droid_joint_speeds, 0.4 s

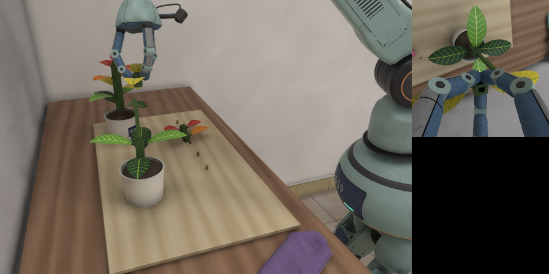R joints 12 30 64 22 85 -75, 561 -28 297, -2 36 -93, 51 81 30, 12, tips 0 -8 147, 7 4 147, -22 13 147. Torso joints 278. Base. Camera 496 677 499, -9 -89 -45, -100 10 0

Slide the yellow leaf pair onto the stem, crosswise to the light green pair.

[-0.15, 0.06, -0.16, 0.00, 0.04, 0.16, 1.00, 0.000, 0.000, 0.000, 0.000, 0.000, 0.000, 0.000, 0.000, 0.000, 0.000, 0.000, 0.000, 0.000]
